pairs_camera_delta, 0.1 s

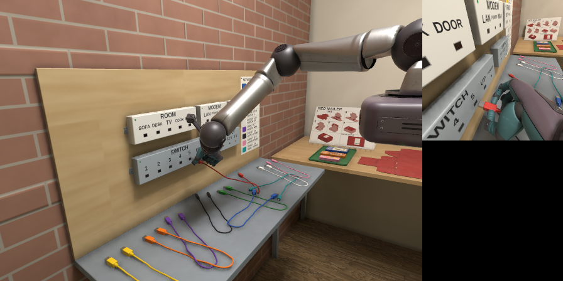R -48 85 910, -52 66 54, 56 -21 80, 4, tips 19 33 107, 20 58 109, 6 45 62, -10 43 56, -22 42 51. Base. Camera 1278, -4 -97 -24

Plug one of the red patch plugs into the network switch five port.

grip=-4 thumb thumb_x=+1 thumb_y=+10 thumb_z=-5 index index_x=+1 index_y=-12 index_z=-7 middle middle_x=+0 middle_y=+0 middle_z=+0 ring ring_x=+0 ring_y=+0 ring_z=+0 little little_x=+1 little_y=+0 little_z=+0
